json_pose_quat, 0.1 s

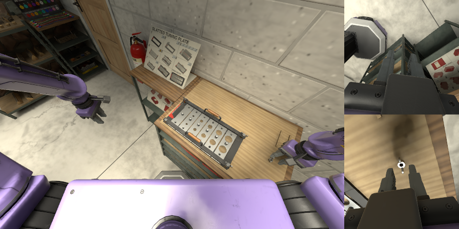R 228 -497 62, 0 1 -100, -82 -58 0, 28. L 409 354 130, -1 0 -100, 100 -4 -1, 28. Base. Head 0 58. Camera 119 0 628, 53 0 -85, 0 -100 0
{"right": {"position": [0.228, -0.497, 0.062], "rotation": [0.003, -0.888, 0.460, 0.001], "gripper": 0.028}, "left": {"position": [0.409, 0.354, 0.130], "rotation": [0.002, -0.720, -0.694, 0.002], "gripper": 0.028}, "base": [0.000, 0.000, 0.000], "head": [-0.002, 1.012]}

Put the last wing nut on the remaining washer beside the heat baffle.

{"right": {"position": [0.229, -0.496, 0.041], "rotation": [0.001, -0.890, 0.457, -0.002]}}
